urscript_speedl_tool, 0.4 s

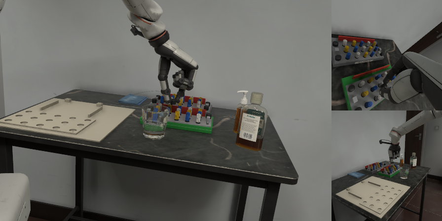R 46 233 991, 0 100 -3, 90 1 44, 3, tips 21 48 177, 23 84 178, 9 62 98, -14 58 87, -30 57 79. Base. Camera 1078, 2 27 96, 100 -9 0

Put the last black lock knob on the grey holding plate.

speedl(in_tool([-0.169, 0.154, 0.008, -0.01, 0.00, -0.17]), a=5)
rq_move(255)
set_thumb([0.000, 0.000, 0.000])
set_index([0.000, 0.000, 0.000])
set_middle([0.000, 0.000, 0.000])
set_ring([0.000, 0.000, 0.000])
set_little([0.000, 0.000, 0.000])
set_base([0.000, 0.000, 0.000])
